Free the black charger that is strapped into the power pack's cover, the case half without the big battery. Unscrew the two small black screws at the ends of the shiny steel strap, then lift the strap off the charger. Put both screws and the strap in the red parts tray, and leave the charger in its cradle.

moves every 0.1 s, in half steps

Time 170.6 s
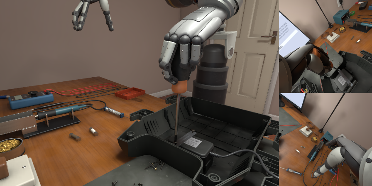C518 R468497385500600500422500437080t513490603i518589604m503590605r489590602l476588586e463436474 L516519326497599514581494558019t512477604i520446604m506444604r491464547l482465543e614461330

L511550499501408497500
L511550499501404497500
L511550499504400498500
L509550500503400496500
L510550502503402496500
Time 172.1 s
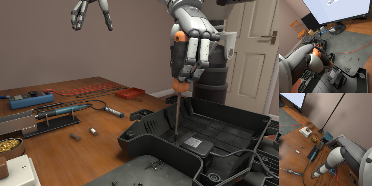C518 R467496385500600500422500437080t513490603i518589604m503590605r489590602l476588586e463436474 L516518325485599503470492595019t512476604i520445605m506443604r491464547l482465543e594473334

L503500501500586500500e569472487
L504504500500608500500
L503502501500612500500
L503504505500610500500
L502502504500608500500e549468496
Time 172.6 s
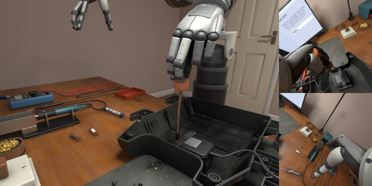C518 R467496385500600500422500437080t513490603i518589604m503590605r489590602l476588586e463436475 L517518326495599514563493577019t512476604i520445605m506443604r491464547l482465543e612466331

L501502502500598500500
L501500502500588500500e513474496
L502502504502584499500
L501500502502580499500
L502502504500580500500
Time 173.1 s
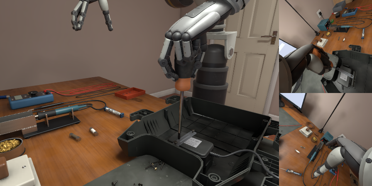C518 R467496384500600500422500437080t513490603i518589604m503590605r489590602l476588586e463436474 L518518326507599513599492508019t512476604i520445605m506443604r491464547l482465543e615460330

L502502504500584500500
L504502505500590500500
L504500505500598500500
L504502505500604500500
L503502505502598499500e422504504
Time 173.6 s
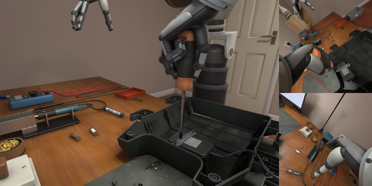C518 R467496384500600500422500437080t513490603i518589604m503590605r489590602l476588586e463436474 L519518327514599503569492428019t512476604i520445605m506443604r491464547l482465543e602464330

L502500504502560499500
L502500499500522500500
hold
hold
L488502494
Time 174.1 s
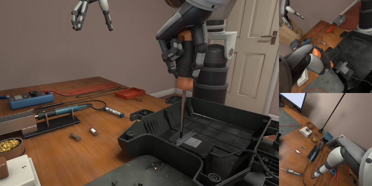C518 R467496385500600500422500437080t513490603i518589604m503590605r489590602l476588586e463436474 L520518327515599501555492417019t512476604i520445605m506443604r491464547l482465543e596464331

L480502490
L483502493
hold
L500504500
L500508500
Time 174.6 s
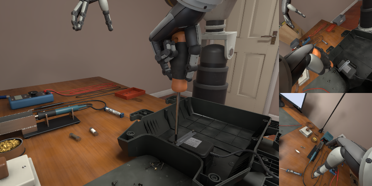C518 R467497385500600500422500437080t513490603i518589604m503590605r489590602l476588586e463436474 L517519326515599501555492417019t512476604i520445605m506443604r491464547l482465543e592464331

L503514501
L504520503
L508532503
L508542503499494498500
L509548500501460497500
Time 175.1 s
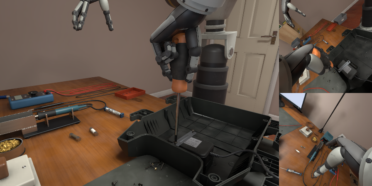C518 R468496385500600500422500437080t513490603i518589604m503590605r489590602l476588586e463436474 L517519327513599501560492420019t512477604i520446604m506444604r491464547l482465543e593465332

L508550498501424497500
L509550496503408496500e575506495
L509550496503406496500e570498498
L510550498503410496500e560498500
L511550499504414498500e547500502
